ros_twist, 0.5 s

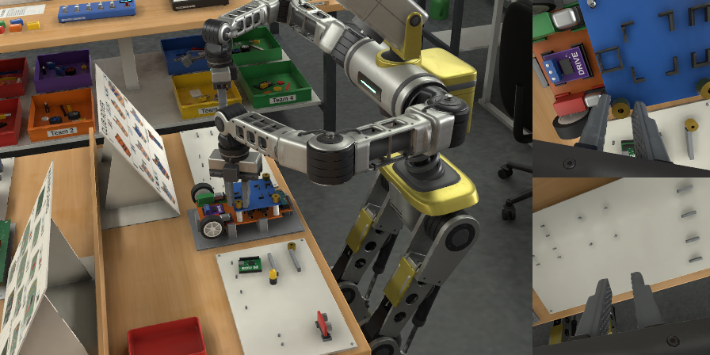R 378 -342 151, 0 0 -100, -18 -98 0, 23. L 451 33 89, 0 0 -100, -84 54 0, 25. Base. Camera 769 1293 948, -25 -81 -53, -95 32 -5

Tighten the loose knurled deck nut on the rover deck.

right_twist: {linear: {x: 0.000, y: 0.000, z: 0.000}, angular: {x: 0.00, y: 0.00, z: 0.00}}
right_gripper: {position: 0.023}
left_twist: {linear: {x: 0.000, y: -0.001, z: 0.000}, angular: {x: -0.01, y: 0.00, z: 2.09}}
left_gripper: {position: 0.025}
cmd_vel: {linear: {x: 0.000, y: 0.000}, angular: {z: 0.000}}
